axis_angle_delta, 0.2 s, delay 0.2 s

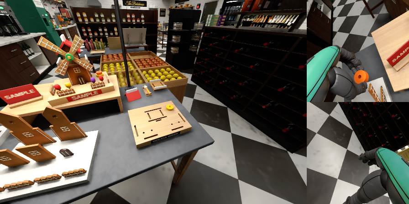R 278 -487 293, 1 0 -100, 78 -62 1, 96, tips 15 -12 123, 21 106 124, 4 106 125, -13 107 122, -28 104 102. L 504 651 271, 1 -1 -100, -91 -42 0, 23, tips 15 -25 124, 24 -62 125, 7 -62 125, -10 -42 56, -22 -41 51. Base. Head -4 30. Camera 164 -7 448, 77 -7 -63, -8 -100 1

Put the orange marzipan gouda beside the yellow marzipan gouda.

right position: 0.0 0.0 0.0
left position: 1.9 -11.6 0.7; rotation: 0.01 0.12 -0.99 3.4; gripper: 0.8; thumb: 0.1 -1.2 -0.3; index: -0.1 0.6 -0.2; middle: 0.0 0.5 -0.2; ring: 0.0 0.1 0.1; little: 0.1 0.1 0.1
